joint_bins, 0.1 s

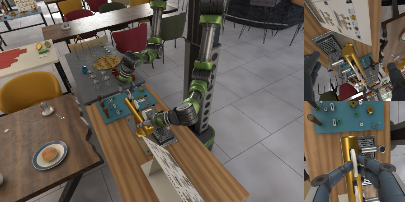R joints -34 22 93 -27 -94 -150, 531 19 286, -15 -16 -97, -98 12 14, 0, tips 0 -8 144, 12 9 146, -12 8 146. L joints 34 22 84 65 -91 133, 584 360 293, 7 -54 -84, 83 -44 35, 126, tips 0 75 146, 12 -74 147, -12 -74 147. Torso joints 755. Base. Camera 893 893 1003, -39 -65 -66, -82 57 -8

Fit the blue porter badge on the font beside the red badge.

128 127 129 129 129 130 0 128 128 128 128 128 128 128 128 128 128 128 128 128 128 128 255 128 128 128 128 128 128 128 128 128 128 128 128 128
